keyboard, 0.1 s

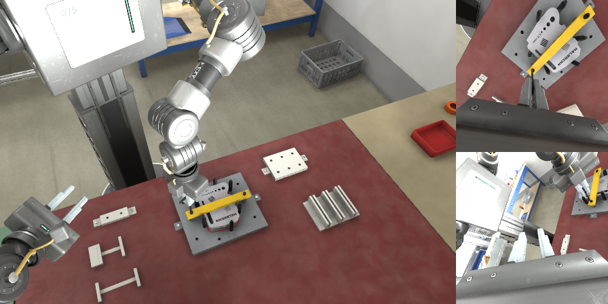R -302 604 348, 21 36 91, 68 61 -40, 24. L -90 779 447, 0 100 -1, 79 -1 -61, 5. Camera 911, 2 79 61, 100 -2 0

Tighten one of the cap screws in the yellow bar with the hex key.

L> e8 x5
